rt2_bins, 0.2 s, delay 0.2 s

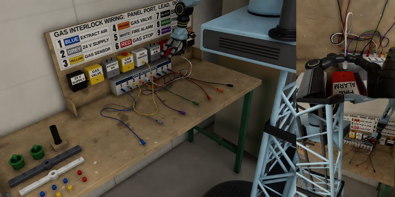R 714 -289 146, 5 17 -98, -2 99 17, 0, tips 0 -13 157, 30 124 158, 0 9 160, -30 125 156. Base. Camera -261 834 757, 65 -55 -53, -69 -72 -9

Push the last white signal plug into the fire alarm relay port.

0 134 128 127 128 128 128 255 128 128 128 128 128 128 128 128 128 128 128 128 128 128 128
